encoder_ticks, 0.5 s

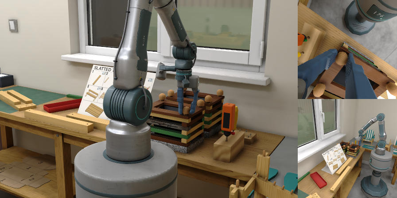R joints 22 8 132 0 40 -20, 370 -139 184, 0 0 -100, 5 100 0, 29. Torso joints 133. Base. Camera -1130 -326 647, 94 21 -27, 22 -98 0
2302,2138,3553,2051,2500,1826,29,133,0,0,2048

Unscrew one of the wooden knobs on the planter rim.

2323,2129,3559,2046,2511,1037,18,133,0,0,2048
